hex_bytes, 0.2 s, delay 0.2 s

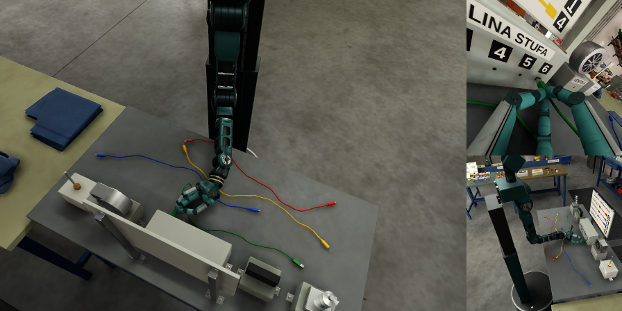R -149 985 410, -83 14 -55, -56 -8 82, 0, tips 0 -5 152, 9 5 152, -9 5 152. Base. Camera 1032, 4 83 55, 100 -5 0

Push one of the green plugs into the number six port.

7FE7F7815800800800FFF800800800800800800800800800800800800
